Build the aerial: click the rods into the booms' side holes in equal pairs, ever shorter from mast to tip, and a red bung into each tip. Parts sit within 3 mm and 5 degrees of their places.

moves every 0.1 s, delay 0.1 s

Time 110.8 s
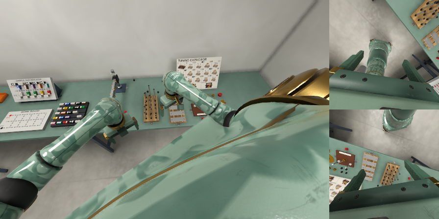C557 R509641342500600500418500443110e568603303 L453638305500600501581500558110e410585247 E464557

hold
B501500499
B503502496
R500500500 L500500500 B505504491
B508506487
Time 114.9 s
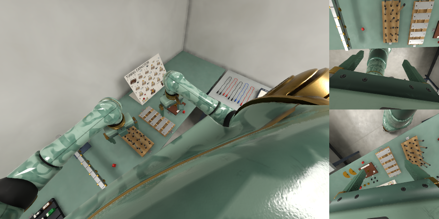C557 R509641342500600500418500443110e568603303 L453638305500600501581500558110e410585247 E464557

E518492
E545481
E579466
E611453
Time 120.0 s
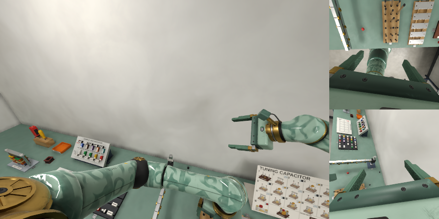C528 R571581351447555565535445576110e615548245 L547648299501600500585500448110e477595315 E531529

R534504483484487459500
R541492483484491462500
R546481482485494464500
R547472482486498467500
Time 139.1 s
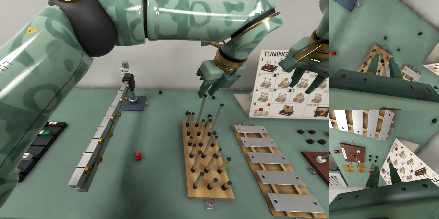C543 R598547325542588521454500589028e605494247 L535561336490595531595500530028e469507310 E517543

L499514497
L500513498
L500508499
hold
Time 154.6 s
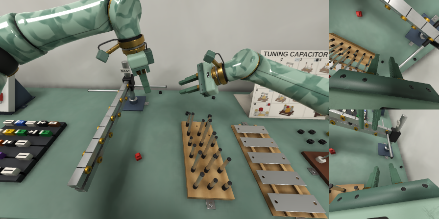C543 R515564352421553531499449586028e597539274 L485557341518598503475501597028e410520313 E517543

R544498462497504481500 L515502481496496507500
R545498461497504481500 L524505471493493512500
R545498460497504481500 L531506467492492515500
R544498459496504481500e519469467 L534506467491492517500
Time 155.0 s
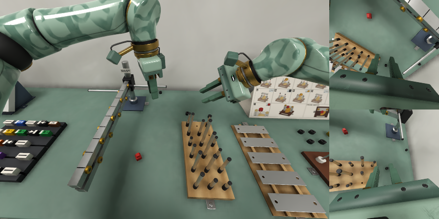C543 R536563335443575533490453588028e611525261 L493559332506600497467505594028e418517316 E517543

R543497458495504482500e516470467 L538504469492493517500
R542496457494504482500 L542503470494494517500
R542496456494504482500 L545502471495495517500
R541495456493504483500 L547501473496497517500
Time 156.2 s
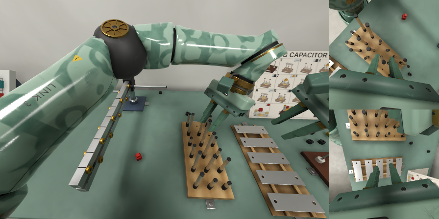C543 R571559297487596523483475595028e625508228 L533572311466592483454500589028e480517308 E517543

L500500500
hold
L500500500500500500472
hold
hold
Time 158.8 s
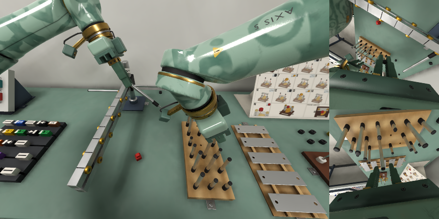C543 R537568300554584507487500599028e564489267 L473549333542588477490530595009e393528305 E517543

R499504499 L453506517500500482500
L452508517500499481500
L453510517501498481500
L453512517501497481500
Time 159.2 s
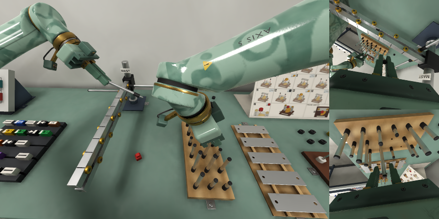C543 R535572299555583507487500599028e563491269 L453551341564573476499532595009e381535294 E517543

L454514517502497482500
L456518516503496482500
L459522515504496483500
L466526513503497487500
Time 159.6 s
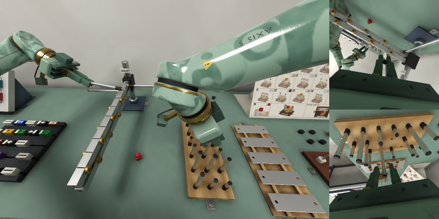C543 R535572299555584507487500599028e563491269 L430558349585550482504529596009e376539288 E517543

L477527511502498492500
L489522506501499496500
L498514502
L501505500
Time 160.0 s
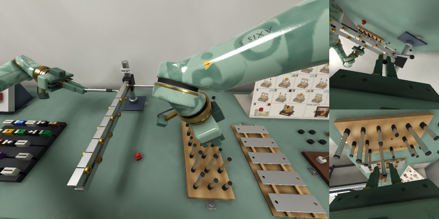C543 R535572299555584507487500599028e563491269 L419569354592537486504525597009e377543290 E517543

hold
hold
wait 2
L501499499
hold
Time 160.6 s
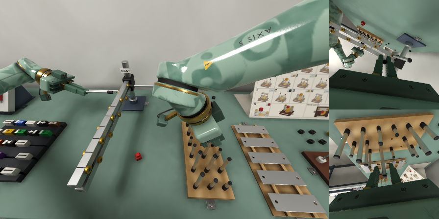C543 R535572299555583507487500599028e563491269 L420570354592538486504525597009e378544290 E517543

hold
hold
L502499499
L505499499
L508499499
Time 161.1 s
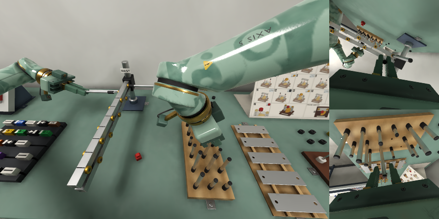C543 R535572299555583507487500599028e563491269 L420570354592538486504525597009e377544290 E517543

L511499499
L513500499
L514500498
L513500499
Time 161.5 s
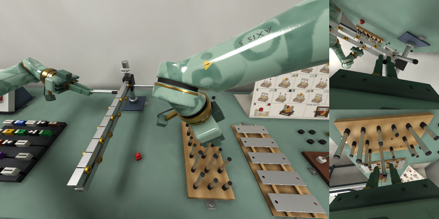C543 R535572299555583507487500599028e563491269 L425570354592538486504525597009e377544290 E517543

L515499499e500497500
L515499499
L513499499
L505499499
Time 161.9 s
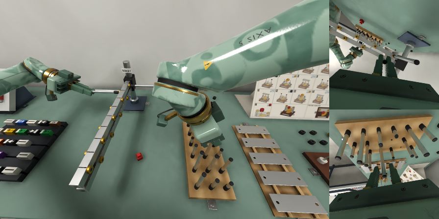C543 R535572299555583507487500599028e563491269 L427570354592538487504525597009e378543289 E517543

L498499499
L497499499
hold
hold
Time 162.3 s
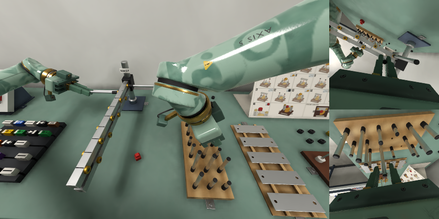C543 R535572299555584507487500599028e562491269 L425570354592538486504525597009e377543289 E517543

R500500500500500500472 L500499500500500499519
hold
hold
R500499499
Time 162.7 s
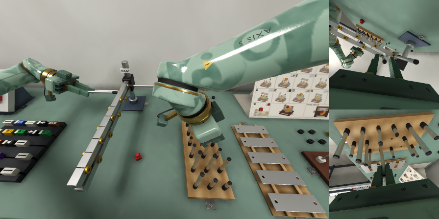C543 R535572300555583507487500599009e563491269 L425570354592537486504525597028e377543289 E517543

R500497499 L501498500
R500489499 L503489502
R501478500500500502500 L506480505499499501500
R504469502500500506500 L510477506494494501500
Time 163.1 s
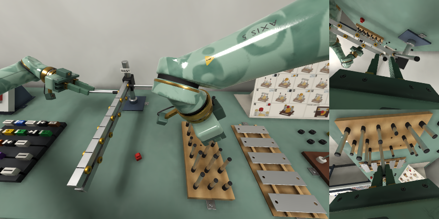C543 R535569299554584507487500599009e563490268 L426567355592537486504526597028e377543290 E517543

R506466505499500512500 L513480507488490500500
R504473510499501516500 L514486507485487501500
R500482517499501518500 L515491507485487501500
R496491521498501519500 L515494506485487501500
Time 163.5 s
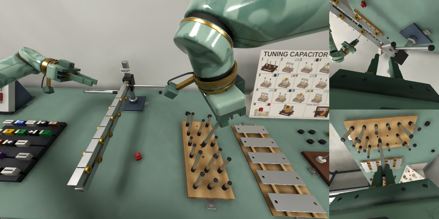C543 R537557303538592506488498599009e573485262 L431560358593537493490542590028e377541290 E517543

R494496523498501520500 L516495506485487502500
R492500523499501520500 L517495505485487502500
R491502523499501520500 L517496504485487502500
R489505523499501520500 L516496504485487503500
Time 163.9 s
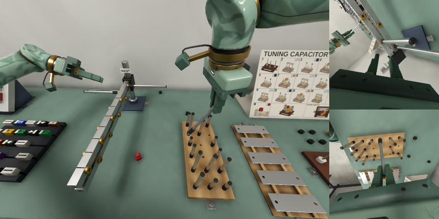C543 R534555311514599504489498599009e583492264 L437558360592539501475558578028e376541288 E517543

R487507524499502520500 L516496504485488503500
R486509523499502520500 L517497502485488503500
R484510523499502520500 L516497502485487504500
R482511523499502520500 L516496501485487504500
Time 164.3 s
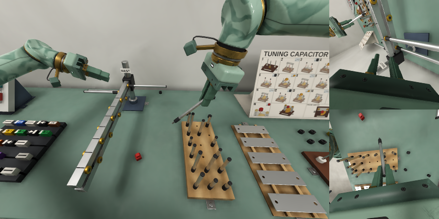C543 R529559323481598501493497600009e588503269 L445557362589545510458573554028e375540288 E517543

R481512523499502520500 L516496500485488504500
R479514523499502520500 L516496500485487505500
R477515522499502520500 L516496500485487505500
R475516521500502520500 L516495499485487505500
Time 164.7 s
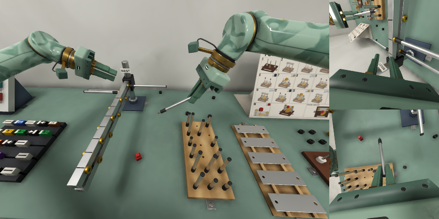C543 R522563332457590500496498600009e590517274 L451556362584552514446578532028e376539289 E517543

R473517521500503520500 L515495498486487505500e506491508
R470518521499503520500 L515495497486487506500e507490509
R468518521499503520500 L515494496486487506500e508490510
R465520521500503520500 L515494496486487506500
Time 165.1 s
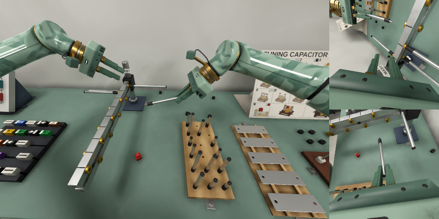C543 R509571343431572501501499600009e586532279 L459554362575563518436577501028e379536292 E517543

R464519520500503518500 L514493496487487506500
R469514515500502511500 L512493495491491505500
R476508509500501505500 L510493495495495503500
R486503503
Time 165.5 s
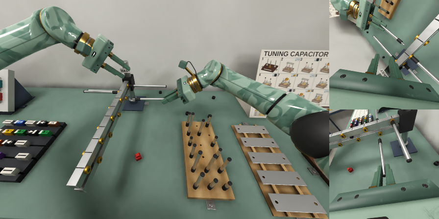C543 R497578350417556503504500600009e575546283 L464551360567572518432570478028e382532296 E517543

R495501500 L502498498500499500500
hold
L500499499500500500500
hold
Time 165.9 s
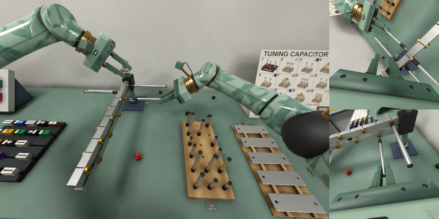C543 R494579351417555503504500600009e572547284 L465550359567572519432569477028e383531297 E517543

hold
R498499500
R496498501
R492498500
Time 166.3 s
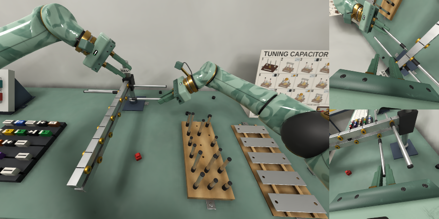C543 R494579351417555503504500600009e571547284 L465550359567572519432569477028e383531297 E517543

R489499500
R487500500
R486500500
R487500500
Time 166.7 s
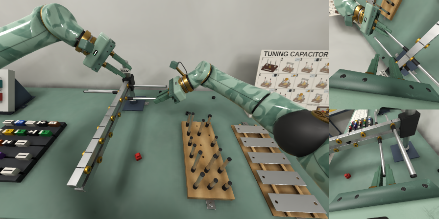C543 R489579352417555503504500600009e567547285 L465550359567572519432569477028e383531297 E517543

R485499499
R485499499
R487499499
R495499499
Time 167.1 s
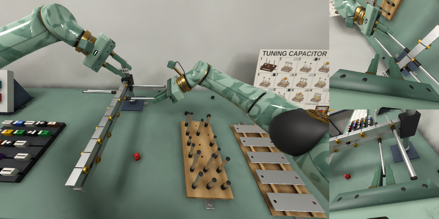C543 R488579352417556503504500600009e564547285 L465550359567572519431569477028e382531297 E517543

R502499498
R503499498
R502499499501500501500
hold
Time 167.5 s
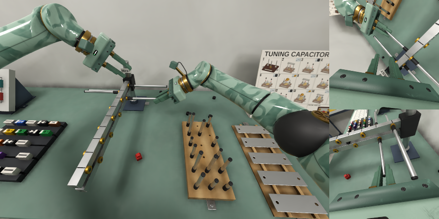C543 R489579351417555504504500600009e568547284 L465550359567572519432569477028e383531297 E517543

hold
R501499499500500500519
hold
hold
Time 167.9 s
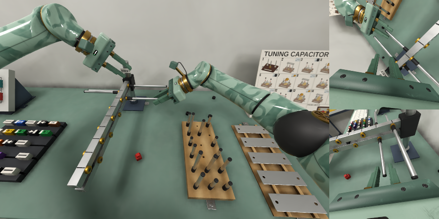C543 R489579351417555504504500600024e568547284 L465550359567572519432569477028e383531297 E517543

hold
R501498500 L501499499
R508493500 L505500498
R518487499500499499500 L511501496498499500500
R535484496499498493500 L521503491493495501500
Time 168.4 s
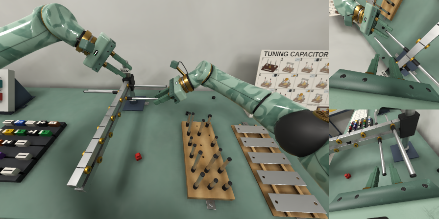C543 R490578351417555504504500600028e569547284 L466550359567572519432569477028e383531297 E517543

R548483492499497487500 L531505487488491502500
R554485489499497483500 L534505484486489503500
R554488486499497480500 L532505483485488503500
R551490484500497479500e522464489 L530506482485488503500
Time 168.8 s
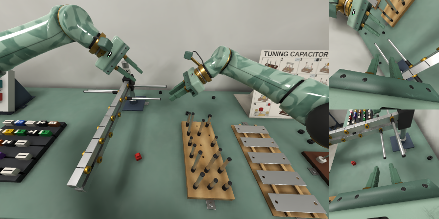C543 R508572349426568501501501600028e579537282 L477553355563576515434563460028e389529302 E517543

R547491484501497480500 L529506482485489504500
R545492484502498480500 L530506480486488504500
R544494485502498479500 L530507479486488504500
R541494485502498479500 L529507479486488504500
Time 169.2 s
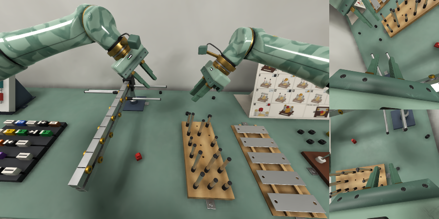C543 R529568343449586500498499600028e588524277 L490556347557582508440548436028e398527308 E517543

R538494485502499480500 L528507478486487504500
R530495487502499486500 L528508477487487504500
R523496490501499491500 L528510476487487504500
R513498494 L527511477487487505500e525496510
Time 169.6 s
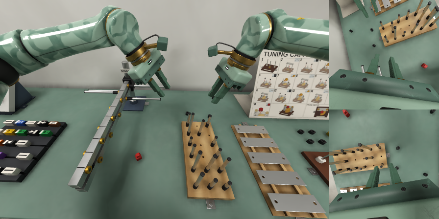C543 R543566337471596502496497600028e593514272 L501559339552586502450532420028e408525314 E517543

L526512478488487505500e525496509
L526514478488486504500e524499508
L525518479489487504500e524504508
L526523483492490503500
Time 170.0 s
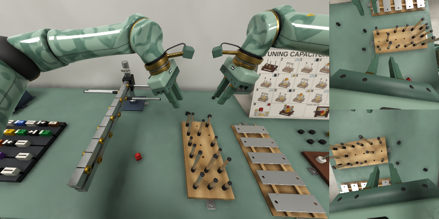C543 R547566335476597502495497600028e595513270 L514565329545589494467510406028e418524318 E517543

L527526487495493502500
L520522492497496501500
L512514495
L505506498
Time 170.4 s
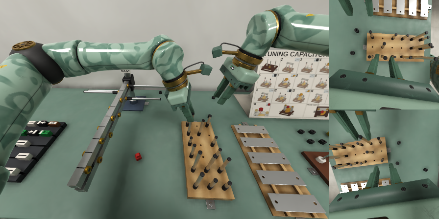C543 R547566335476597502495497600028e594513270 L524575323543590491478500402028e429528321 E517543

hold
hold
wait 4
L499500499
hold
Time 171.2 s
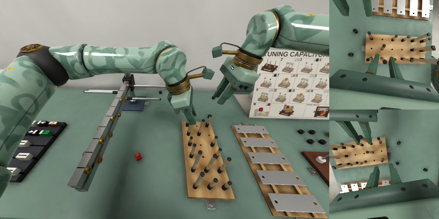C543 R547566335476597502495497600028e595513270 L526577323543590491478500402028e430529321 E517543

hold
hold
L500499500500500500472
hold
hold
